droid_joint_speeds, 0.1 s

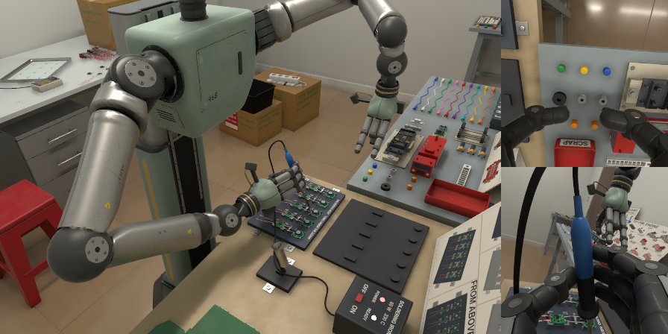R joints 45 58 -111 127 29 18 101, 326 23 126, 26 96 11, 86 -28 42, 11, tips 0 -14 144, 23 14 147, 0 14 147, -23 14 147. L joints 118 54 -120 118 -76 11 60, 465 286 135, 1 0 -100, 3 100 0, 27, tips 0 23 129, 23 -101 131, 0 -22 131, -23 -101 131. Torso joints 686. Base. Camera 698 -694 711, -48 67 -57, 83 56 -4

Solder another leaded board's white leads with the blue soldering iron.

[-0.01, -0.10, 0.04, 0.02, -0.01, -0.12, -0.02, 1.00, 0.000, 0.000, 0.000, 0.000, 0.000, 0.000, 0.000, 0.000, 0.000, 0.000, 0.000, 0.000, 0.00, 0.00, 0.00, 0.00, 0.00, 0.00, 0.00, 0.78, 0.000, 0.000, 0.000, 0.000, 0.000, 0.000, 0.000, 0.000, 0.000, 0.000, 0.000, 0.000, 0.000, 0.000, 0.000, 0.00]
